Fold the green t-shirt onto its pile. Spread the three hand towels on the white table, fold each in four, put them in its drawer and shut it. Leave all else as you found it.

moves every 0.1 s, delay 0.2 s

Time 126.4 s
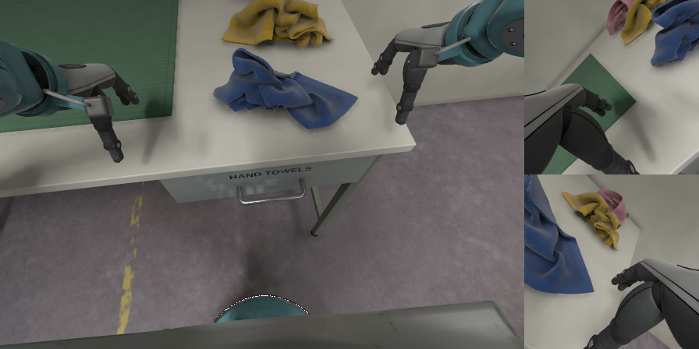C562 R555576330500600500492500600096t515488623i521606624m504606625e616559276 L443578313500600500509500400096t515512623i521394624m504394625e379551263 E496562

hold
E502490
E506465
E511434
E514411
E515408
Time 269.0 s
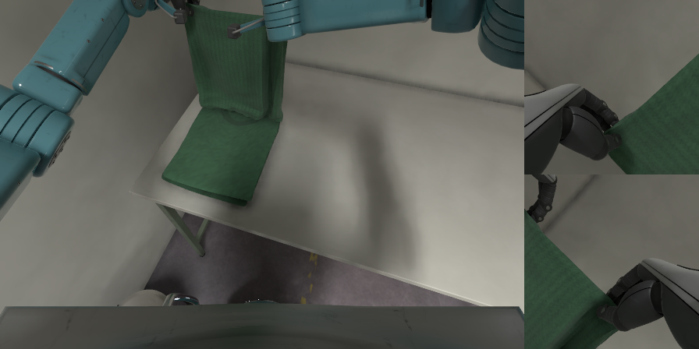C557 R506571395502584554503446584001t520540623i520558626m504555624e559521305 L456571412514584553478555419003t512459622i522443625m504439625e421560300 E500557

R493513481 L493513481
R493513480 L493513481
R493514479 L493514480e482513485
R493514479 L493514479
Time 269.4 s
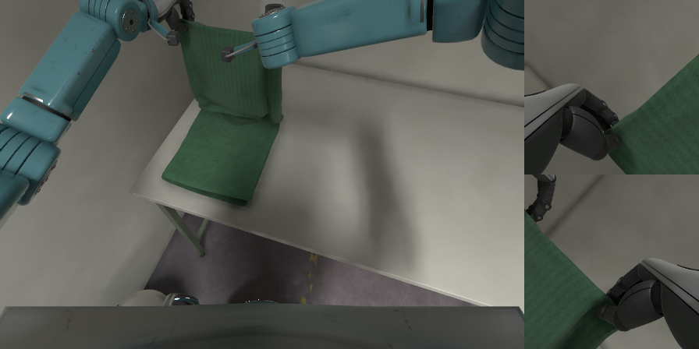C557 R503576387502584554503446584001t520540623i520558626m504555624e560521305 L453576403514584553478555419003t512459622i522443625m504439625e413568294 E500557

R493514480 L493514479
R493514480 L493514480
R493515480 L493515480
R493515480 L493515480
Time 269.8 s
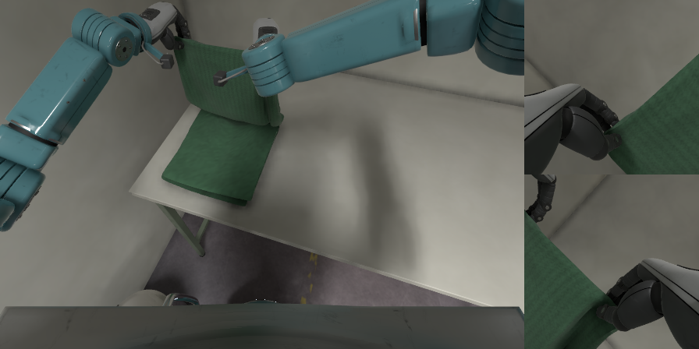C557 R500582378502584554503446584001t520540623i520558626m504555624e559523306 L450582394514584553478555419003t512459622i522443625m504439625e406574287 E500557

R493516480 L493515481
R493516480 L493516482
R494516481 L493516481
R494516481 L493516481
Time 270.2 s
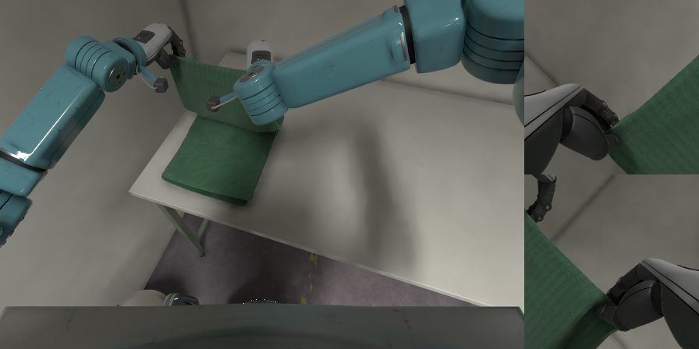C557 R498587371502584554503446584001t520540623i520558626m504555624e557525306 L448587387514584553478554419003t512459622i522443625m504439625e401579280 E500557

R493516481 L494516481
R493517482 L493517482
R494517482 L494517482
R494517482e496520500 L494518482
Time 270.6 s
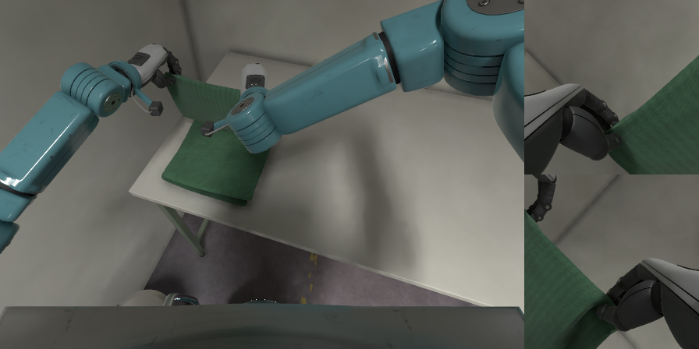C557 R494595362502584554503446584001t520540623i520558626m504555624e554529306 L445595378514584553478554419003t512459622i522443625m504439625e396583272 E500557

R494517482e497523500 L494517482
R495518483e497524499 L494518483
R494518483e498524499 L494518483
R494517484 L494517484
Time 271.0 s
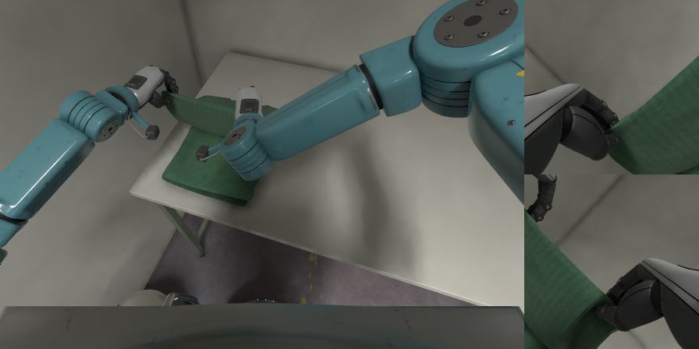C557 R492602354502584554503446584001t520540623i520558626m504555624e552537307 L442602370514584553478555419003t512459622i522443625m504439625e393586263 E500557

R495518484 L495518484
R495517484e487510497 L494518485
R495518484e486509496 L494518485
R494519485e486510496 L495519485
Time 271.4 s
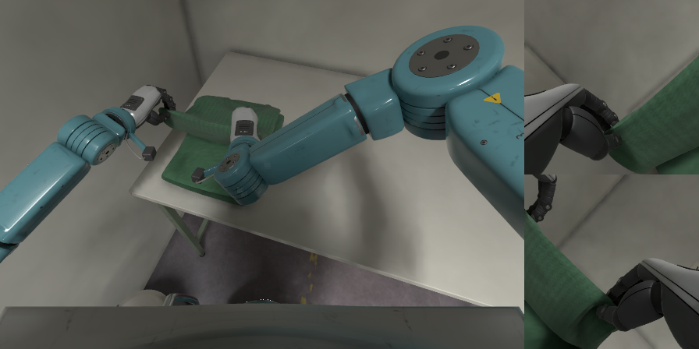C557 R489609347502584554503446584001t520540623i520558626m504555624e550545306 L440609363514584553478554419003t512459622i522443625m504439625e391588255 E500557

R495519486e486511495 L495519485
R495520486e487512495 L495520486
R495518486e486513494 L495519487
R496519487e487513494 L495519487
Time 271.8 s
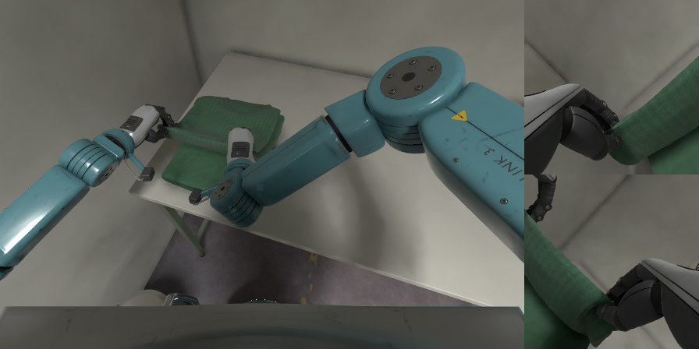C557 R487618341502584554503446584001t520540623i520558626m504555624e544549304 L437618357514584553478554419003t512459622i522443625m504439625e391591248 E500557

R496518488e488511494 L496518488
R496517489500500500500e489511494 L496518489
R497516490e490511494 L496517490
R497516491e491511494 L497517491
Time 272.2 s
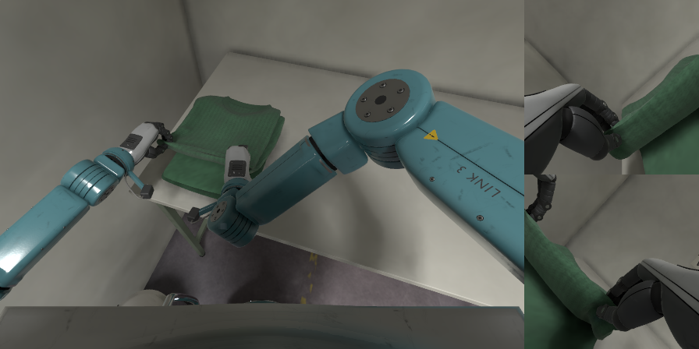C557 R485626335502584554503446584001t520540623i520558626m504555624e539554302 L435626351514584553478554419003t512459622i522443625m504439625e391593242 E500557

R498517491e491512493 L497517492
R497517491e492511493 L497516492
R497516492e492511493 L497516492
R498515493e493510493 L498516492
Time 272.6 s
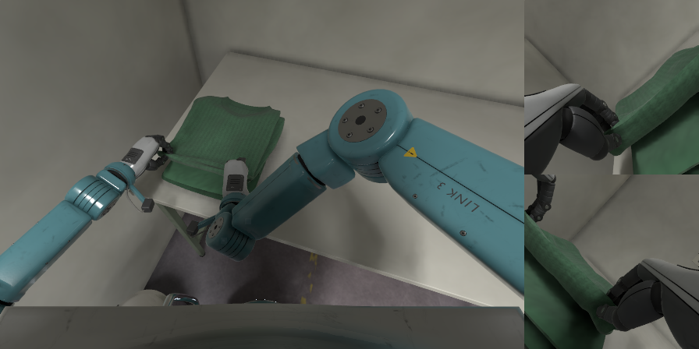C557 R484632332502584555503445584001t520540623i520558626m504555624e535559299 L434632348514584552478554419003t512459622i522443625m504439625e393595237 E500557

R498513494e494509494 L498513494
R498510495e495507495 L499511495
R499509495e496506496 L499509496
hold
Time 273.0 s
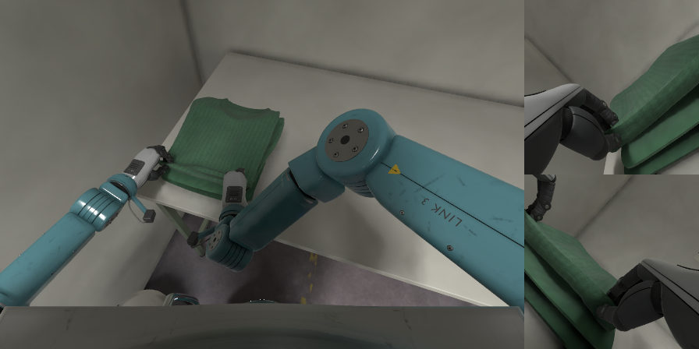C557 R483639329502584555503445584001t520540623i520558626m504555624e532564296 L433639345514584553478554419003t512459622i522443625m504439625e395597234 E500557

hold
Rm501491496
hold
hold
R499501498 L499500498
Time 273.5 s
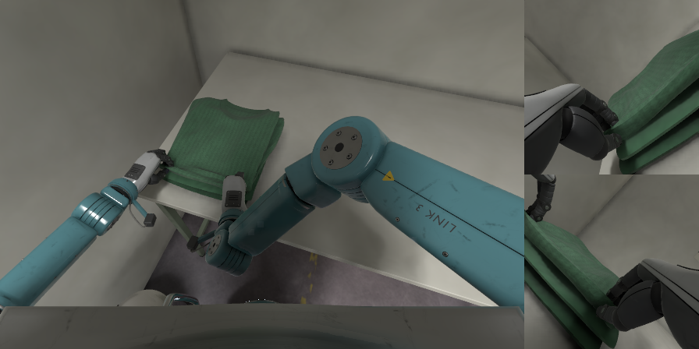C557 R483641327502584555503445584001t520540623i520558626m504556624e531565295 L433641344514584553478555419003t512459622i522443625m504439625e395597233 E500557

R499501496 L498500496
R499501494 L498500495t506475488
R498500494 L498499495
hold
hold
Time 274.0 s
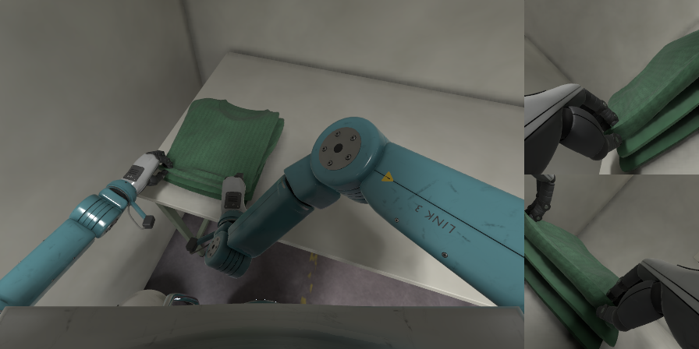C557 R482641326502584555503445584002t520540623i520558626m504556625e530565295 L432641342514584553478554419003t512459622i522443625m504439625e395597232 E500557

R500501498
hold
hold
Lt506477490i498518493
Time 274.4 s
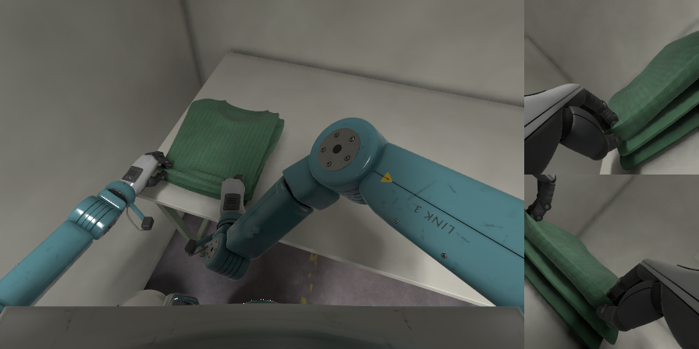C557 R482641325502584555503445584002t520540623i520558626m504556625e530565294 L432641341514584553478554419003t512459622i522443625m504439625e395597231 E500557

Rt498520491i500482493m501494497 Lt506480492i498515494m500509496
Rt496505498i501494497m500500499 Lt505482493i497514495
R500500499t495495501i501501499m500504501 Lt504488496i497509496m500507498
Rt495494501i501501499 Lt504499500i499503499m500504499
Rt495495501m500503501 L499499500t503506502i500498500m500502500
R500499501t497495500i500502500m500504501 Lt503508501i500496500m500499499
Rt498496499m500505500 Lt503508501i500495500m500498500
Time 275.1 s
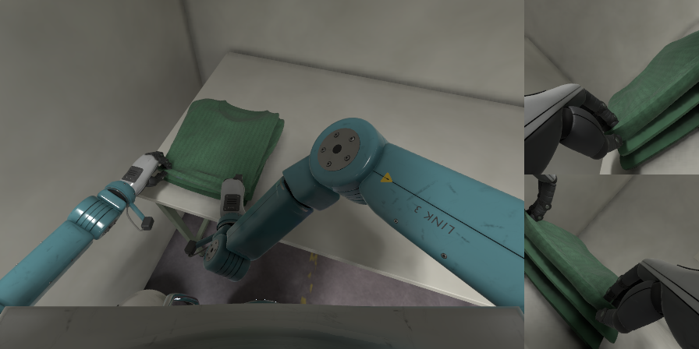C557 R482641325502584554503446584009t517535625i521560626m504559625e530565294 L432641341514584553478554419005t512460623i521442625m504439626e395597231 E500557

Ri500502500m500502500 Lt502506500m500497500
Rt501500500i500501500 Lt500502500i500499500m500499500
Rt501499500i500503500m500502500 Lt499502500i500498500m500497500
R500499500m500502500 Lt499501500i500498500
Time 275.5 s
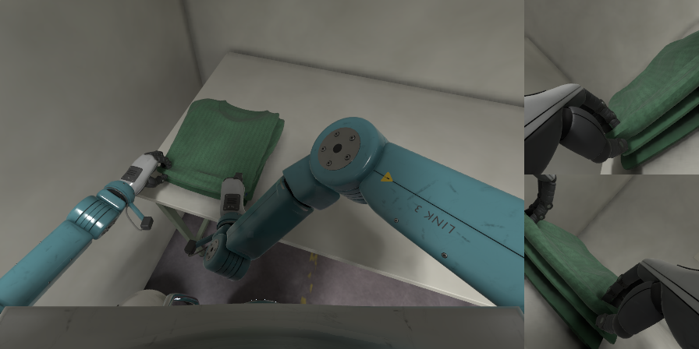C557 R482641325502584554503446584018t514530624i521562625m504563626e530565295 L432641341514584552478554419017t516470624i521438625m504438625e394596231 E500557

L500499499
hold
Rt501497500i500503500m500503500 Lt500503500i500497500m500497500
hold
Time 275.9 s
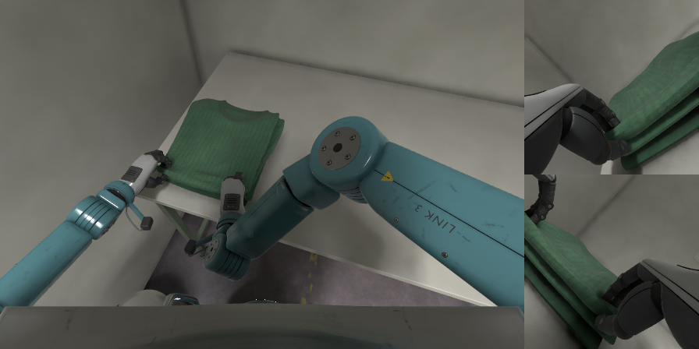C557 R482640325502584554503446584021t515529624i521565625m504565626e530565295 L432640341514584552478554419021t515471624i521436625m504435625e394596231 E500557

R500499500t500498500 L500499500t500502500m500498500
hold
Rt500498500i500502500m500502500 Lt500502500i500498500m500498500
R500500499
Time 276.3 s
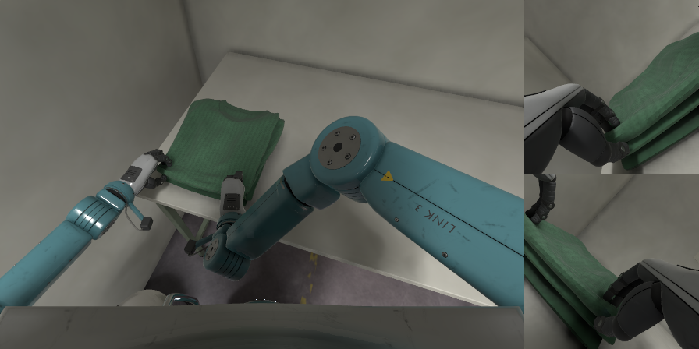C557 R482640325502584554503446584026t515527624i521567626m504568626e530565295 L432640341514584553478554419026t515474624i521433625m504433625e394596231 E500557

Rt500497500i500503500m500502500 Lt500503500i500497500m500497500
R499499499t500497500m500502500 L500499499t500503500i500497500m500497500
R499498498t500497500i500502500m500503500 L499498497t500503500i500497500
R498497494498500500500i500502500e502501500 L498497494498500500500m500498500
R496496489497500500500t500497500i500502500m500502500e504502501 L497496490497500501500t500503500i500498500m500498500
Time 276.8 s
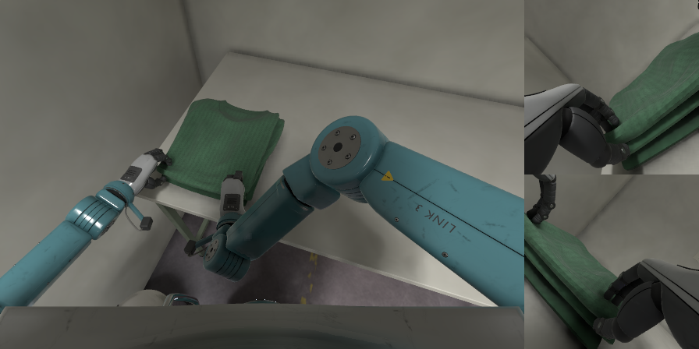C557 R482640324502584554503446584031t515524624i521570626m504570626e530564295 L432640341514584552478554419032t515476624i521430625m504430625e394596231 E500557

R495494484496500500500i500502500e503503500 L495494484496500501500
R494493482496500500500t500497501i500502500m500502500e502503500 L494493481496500501500t500502500i500498500m500498500
R494492483496500500500t500498501e502502500 L494491484496500501500
R496490487496500500500t500498500i500502500m500503500e504500502 L496490488496500501500t500502500i500498500m500498500
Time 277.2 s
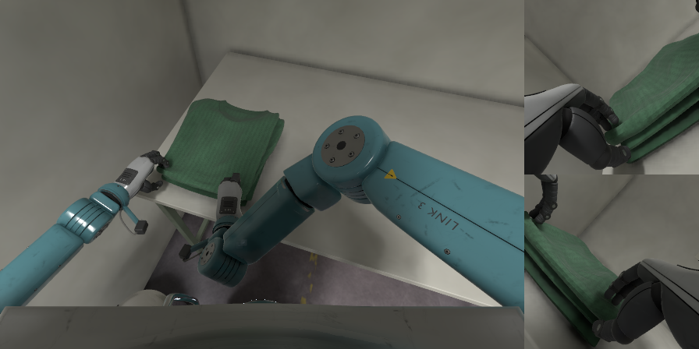C557 R481639321502585552503448585036t515521624i521572626m504573626e531565295 L431639337513586550478552417037t515479624i521427625m504427625e391593228 E500557

R498485493495501501500e509496505 L498485493495500501500
R500480497493501501500i500502500e514495507 L500481497493500502500t501503500i500498500m500498500
R501475499492501500500t500498500i500502500m500501500e518496508 L501474499493500502500m500498500
R502471500492501500500t500497500i500503500m500502500e520498508 L502470499493500502500t500503500i500497500m500497500
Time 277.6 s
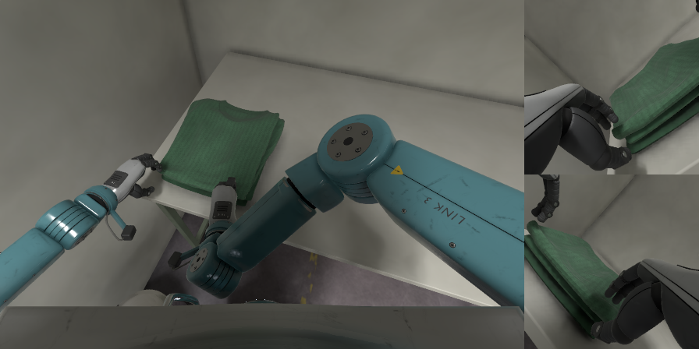C557 R479634314502589545504455589042t515519625i521575626m504576626e533565296 L429634331512589544477545414041t515481624i521425625m504425625e385588225 E500557

R502469499493501500500e519501506 L503469499492501502500t500502500m500498500
R502470499493501501500m500502500e517503503 L503470499492501502500t500503500i500497500m500498500
R502475500492502501500t501498500i500502500m500502500e514505501 L502475499492500502500
R502482501493502500500e510506500 L502481500493500502500m500499500
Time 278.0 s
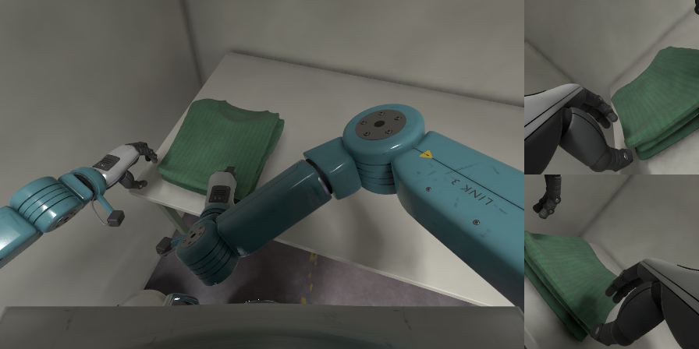C557 R479622313502594535505465594046t515516624i521578626m504577626e541564299 L429622330509594534476535410047t515484624i521422625m504422625e378579232 E500557

R501490501e505504500 L501490500
R500497500499500500500
R499500499
hold
